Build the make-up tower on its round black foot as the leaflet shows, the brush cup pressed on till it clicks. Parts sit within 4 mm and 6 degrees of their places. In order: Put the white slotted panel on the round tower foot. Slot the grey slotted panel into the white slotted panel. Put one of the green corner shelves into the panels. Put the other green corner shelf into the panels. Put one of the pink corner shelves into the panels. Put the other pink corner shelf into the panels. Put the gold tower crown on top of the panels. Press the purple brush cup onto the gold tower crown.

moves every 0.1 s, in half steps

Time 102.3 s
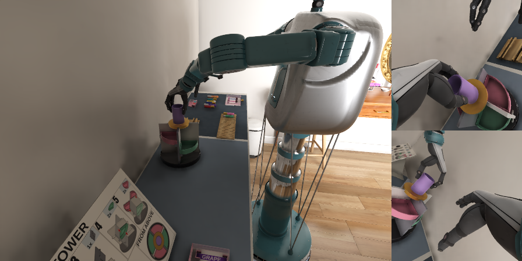C530 R487600526457587475426450455096t515487623i524604625m507606626e582557591 L477605477498600500587502450045t514484624i525424625m506423624e521530400

L500504500t500501500i500499500m500499500
Lt500501500
Lt500501499i500498500m500498500
Li500497500m500498500
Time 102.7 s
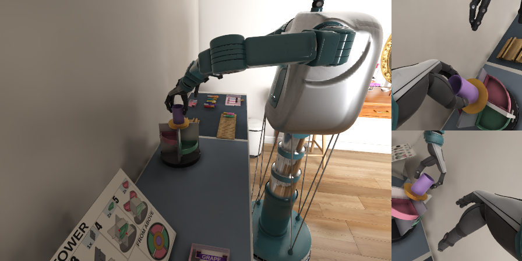C530 R487600526457587475426450455096t515487623i524604625m507606626e582557591 L478605477498600500587502450050t514487624i525421625m506421624e521530400

Lt500504499i499494500m500494500
Lt501510500i499489500m500488501
Lt501508500
Li500497500m500495500
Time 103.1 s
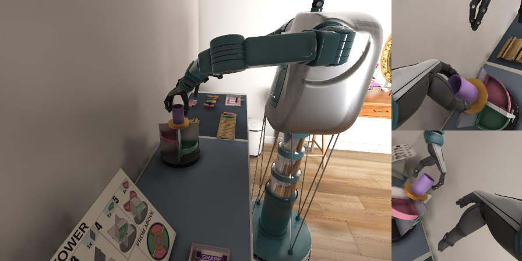C530 R487600526457587475426450455096t515487623i524604625m507606626e582557591 L478605477498600500587501450068t515494624i524412625m506411625e521530400

Lt501500501m500501500
Lm500503500
Li500501500
Lt500499500
hold
L500498500
L500482500
L500464500t500503500i500497500m501497500
